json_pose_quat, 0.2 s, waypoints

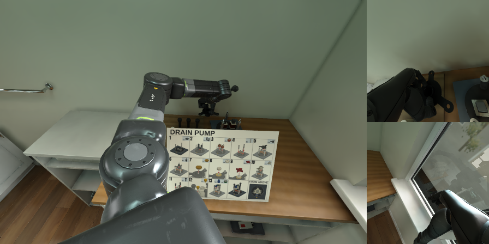R 443 -211 1308, 0 0 -100, 100 0 0, 96, tips 15 -12 123, 21 106 124, 4 106 125, -13 107 122, -28 104 102. L 441 637 975, 0 0 -100, 5 -100 0, 16, tips 17 -24 106, 17 -68 108, 6 -44 67, -10 -42 60, -22 -40 55. Base. Head 65 41. Camera 28 79 1485, 32 69 -65, 91 -42 0
{"right": {"position": [0.443, -0.211, 1.308], "rotation": [0.000, 0.707, 0.707, -0.001], "gripper": 0.096, "thumb": [0.015, -0.012, 0.123], "index": [0.021, 0.106, 0.124], "middle": [0.004, 0.106, 0.125], "ring": [-0.013, 0.107, 0.122], "little": [-0.028, 0.104, 0.102]}, "left": {"position": [0.441, 0.637, 0.975], "rotation": [0.001, 1.000, 0.025, 0.001], "gripper": 0.016, "thumb": [0.017, -0.024, 0.106], "index": [0.017, -0.068, 0.108], "middle": [0.006, -0.044, 0.067], "ring": [-0.010, -0.042, 0.060], "little": [-0.022, -0.040, 0.055]}, "base": [0.000, 0.000, 0.000], "head": [1.136, 0.712]}

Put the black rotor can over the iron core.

{"right": {"rotation": [0.000, 0.707, 0.707, 0.000]}, "left": {"position": [0.525, 0.582, 0.984], "rotation": [-0.001, 1.000, 0.011, 0.001], "gripper": 0.013, "thumb": [0.017, -0.026, 0.106], "index": [0.017, -0.064, 0.107], "little": [-0.021, -0.040, 0.055]}, "base": [0.001, 0.000, 0.000]}
